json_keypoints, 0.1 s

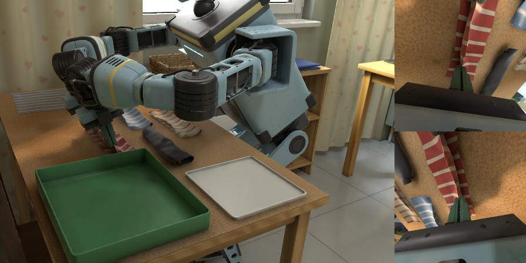R 524 75 31, -30 -3 -95, 94 15 -30, 2. L 501 204 34, -29 -4 -96, -94 -15 30, 2. Base. Camera 679 1203 506, -37 -84 -40, -92 38 5
{"right": {"points": [559.8, 79.1, 145.4, 513.2, 73.8, 34.3, 534.1, 77.2, 27.7]}, "left": {"points": [536.2, 209.0, 148.6, 490.6, 202.5, 37.2, 511.5, 205.7, 30.7]}, "base": [0.0, 0.0, 0.000]}

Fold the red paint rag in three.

{"right": {"points": [562.9, 79.9, 139.9, 516.0, 74.2, 29.2, 534.7, 77.3, 22.9]}, "left": {"points": [540.7, 208.9, 142.0, 493.6, 202.5, 31.4, 512.3, 205.5, 25.0]}}
